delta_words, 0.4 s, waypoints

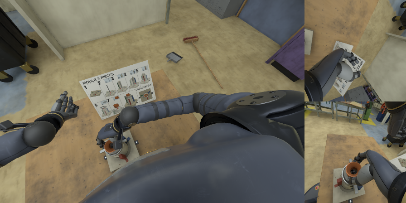R -195 579 76, -4 93 -37, -100 -1 9, 49, tips 16 12 125, 24 75 125, 6 76 125, -10 43 56, -22 42 51. L -381 455 264, -7 5 100, 25 -97 7, 24, tips 15 -27 125, 24 -66 126, 7 -66 125, -10 -40 66, -22 -39 60. Base. Head -26 62. Camera 801, 0 88 47, 100 0 0

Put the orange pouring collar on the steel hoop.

R down 5 near 1 close 14t500515498i499492499m500492498r500500500l501500501 L right 1t500501500i500501500m500501500r500500499l500500500 E500499
